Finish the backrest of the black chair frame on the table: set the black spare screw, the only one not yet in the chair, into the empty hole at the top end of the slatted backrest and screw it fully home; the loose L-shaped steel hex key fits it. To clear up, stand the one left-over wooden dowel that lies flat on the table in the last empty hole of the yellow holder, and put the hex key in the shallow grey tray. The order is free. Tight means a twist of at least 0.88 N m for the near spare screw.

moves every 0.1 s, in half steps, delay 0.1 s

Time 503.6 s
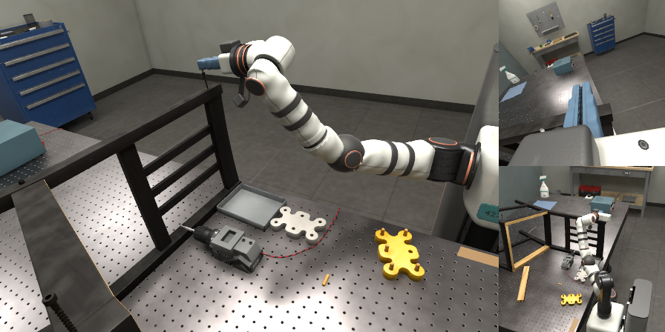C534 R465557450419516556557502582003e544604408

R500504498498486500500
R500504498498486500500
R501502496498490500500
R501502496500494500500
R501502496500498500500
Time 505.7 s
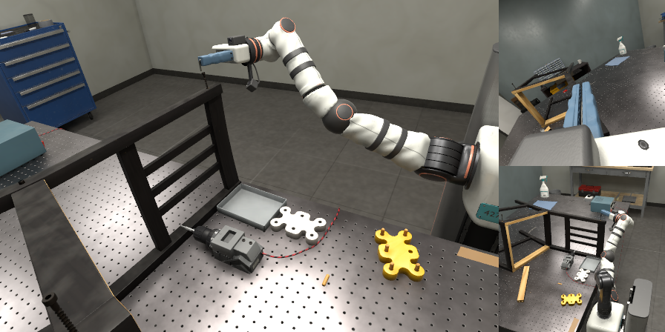C534 R465556451420491441440516579003e548596438

hold
hold
hold
hold
R501504496500504498500
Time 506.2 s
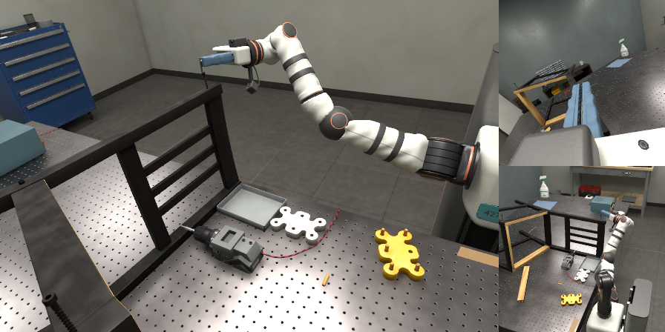C534 R465556451419490442442515580003e546599438

R503504497500506498500
R505504497500506500500
R507502497502506500500
R506502499502506499500
R504502499503506497500
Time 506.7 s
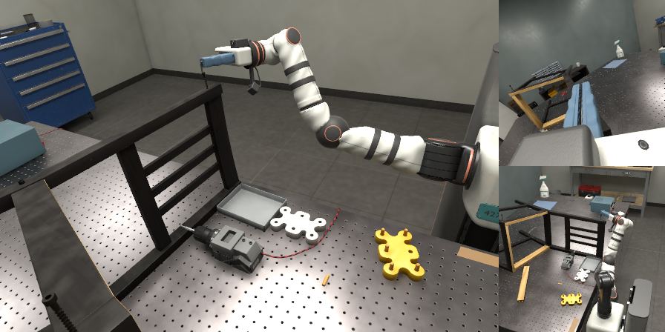C534 R465557451416491447446515583003e545607440

R502502499503506495500
R503504497503506495500
hold
R503502497502500499500
hold
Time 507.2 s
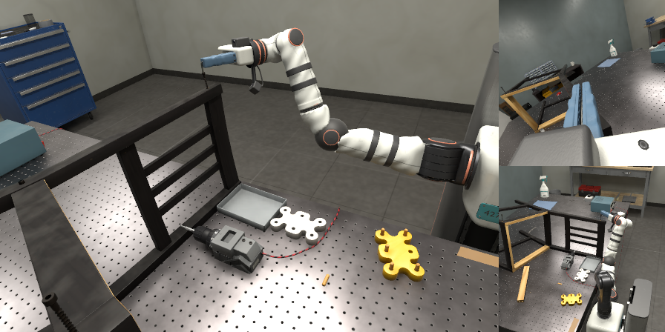C534 R466557451413495451451515586003e544608440

hold
R501504496504502493500
R499506496508506485500
R499506494508510483500
R499508494508516483500
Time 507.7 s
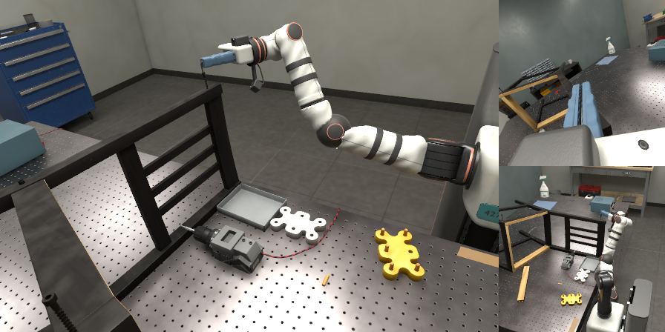C534 R465557450412500453453514587003e545602435

R497508495509530486500
R499508496509546490500
R499508496508556492500
R497508495509568490500
R497510495509578488500
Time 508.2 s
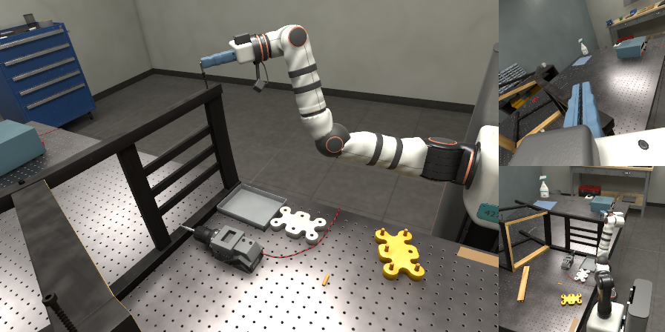C534 R465557450401511491492511599003e541609425

R497508497509582490500
R499508498509582490500
R498508500509574488500
R498508500509568488500
R499506498508550492500
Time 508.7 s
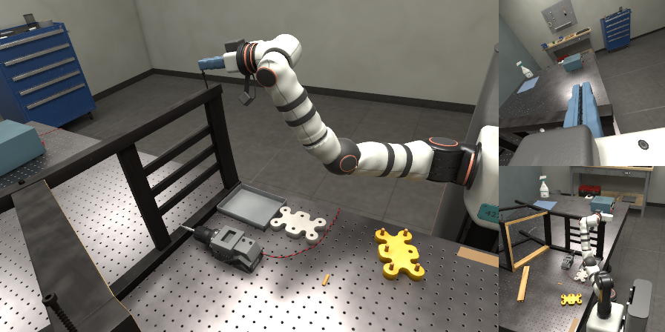C534 R465558450420517558559502581003e544602408

R501504496505520497500
R502502499500500500509
hold
hold
hold
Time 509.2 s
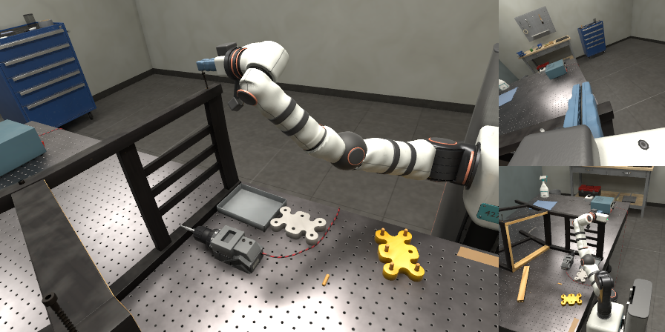C534 R465558449428516567568500574017e545600407

hold
hold
R506498499
hold
hold
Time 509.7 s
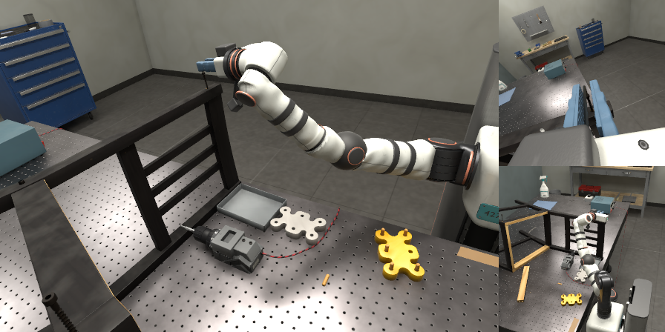C534 R465558449429517568569499573015e545600407

hold
hold
R503498503
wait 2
R504498501
hold
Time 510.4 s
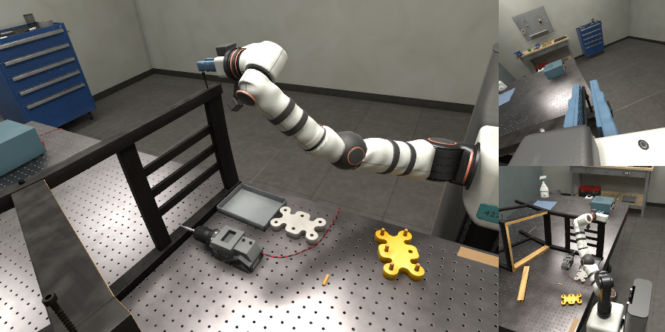C534 R465558450429517568569499573015e545600407

hold
R502498499
R500498498
hold
R502498499
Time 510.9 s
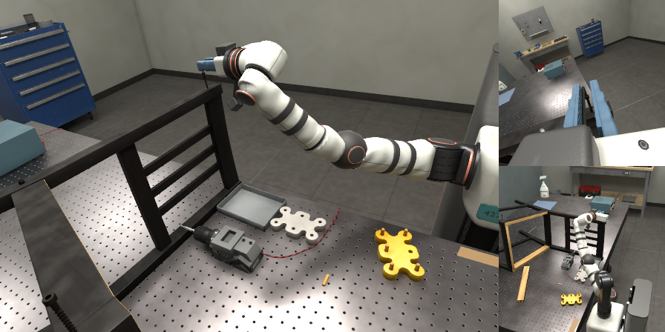C534 R464558449429517568569499572015e545600407

hold
hold
R497498505505500505500
R493496511508500508500
R496498509507500506500
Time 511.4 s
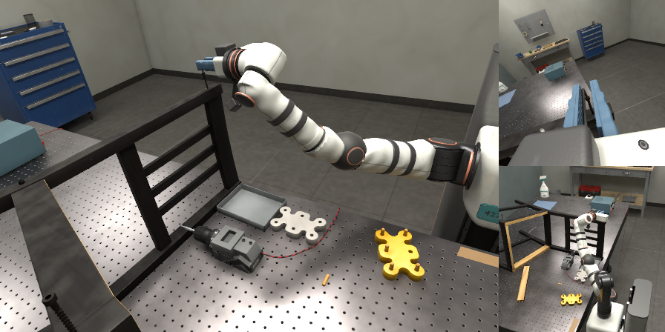C534 R463557450428512568569499572015e545602408

R503498505
hold
hold
hold
R502500500500500500485
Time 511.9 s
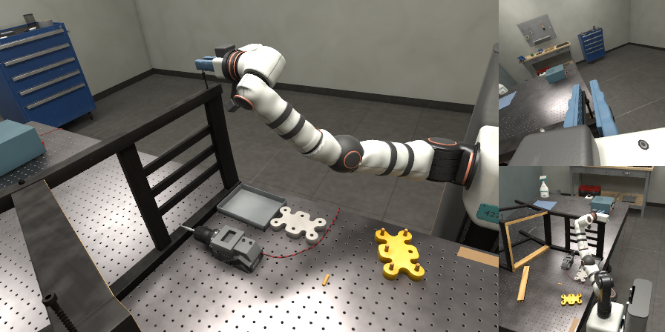C534 R463557451428511569569499573015e544603408

hold
hold
R504498499
hold
hold
hold
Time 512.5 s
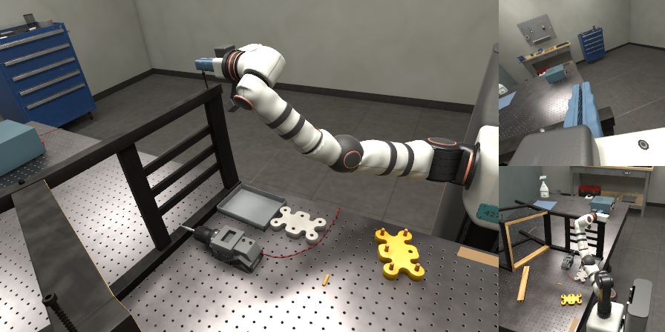C534 R463557451428511569569499572003e544603408

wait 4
R505498497
hold
hold
R504500499496488499500
R503500497492478498500
R503500497491476496500
R503500497491476494500
R503500497493476496500
